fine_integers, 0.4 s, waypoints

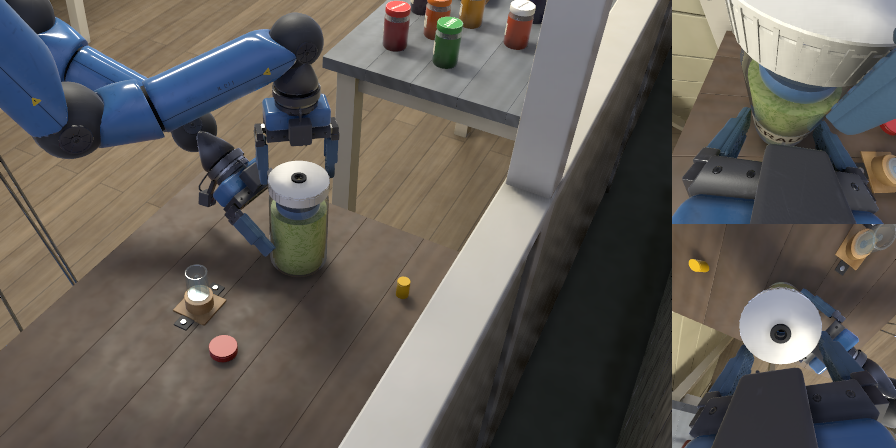R 550 -149 166, 0 0 -100, -99 10 0, 94. L 529 -155 50, 52 -66 -54, -79 -61 -1, 90. Base. Camera 298 -1091 916, 24 71 -66, 96 -29 3
55040,-14890,16553,-21010,23341,-71,9400,52914,-15523,4998,21952,-10819,11963,9023,0,0,0

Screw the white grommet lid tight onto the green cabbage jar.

53026,-15462,16483,-28015,14147,-79,9400,52934,-15547,4989,21950,-10820,11938,8200,3,10,-1
